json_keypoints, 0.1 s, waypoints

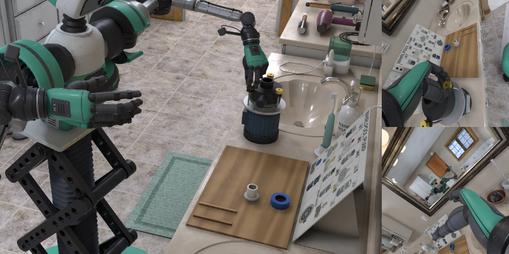R 425 -333 585, 31 95 -4, 95 -31 6, 96, tips 15 -12 123, 21 106 124, 4 106 125, -13 107 122, -28 104 102. L 358 518 226, 0 0 -100, -70 71 0, 16, tips 15 -32 124, 24 -61 125, 6 -64 124, -10 -43 56, -22 -42 50. Base. Camera 1015 -1106 1077, -41 75 -51, 87 50 4
{"right": {"points": [388.4, -447.3, 590.3, 370.3, -315.5, 581.5, 480.5, -351.0, 588.9], "thumb": [15.0, -12.0, 123.1], "index": [21.1, 105.6, 124.2], "middle": [3.9, 106.3, 125.3], "ring": [-12.5, 106.7, 121.6], "little": [-28.1, 104.4, 102.2]}, "left": {"points": [358.4, 517.7, 345.9, 345.8, 531.0, 225.9, 371.0, 505.5, 225.8], "thumb": [15.4, -32.1, 124.0], "index": [23.8, -61.4, 124.7], "middle": [5.9, -64.4, 124.2], "ring": [-10.2, -43.4, 55.6], "little": [-21.7, -41.7, 50.5]}, "base": [0.0, 0.0, 0.000]}

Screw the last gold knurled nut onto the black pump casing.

{"right": {"points": [389.4, -448.0, 590.2, 370.6, -316.3, 581.3, 481.0, -351.2, 588.6]}, "left": {"points": [359.0, 517.1, 346.6, 353.0, 527.8, 226.7, 363.7, 508.9, 226.5], "thumb": [17.0, -61.3, 110.8], "index": [20.9, -47.8, 119.8], "middle": [5.6, -52.8, 119.7], "ring": [-10.5, -42.9, 55.8], "little": [-21.3, -41.7, 50.5]}}
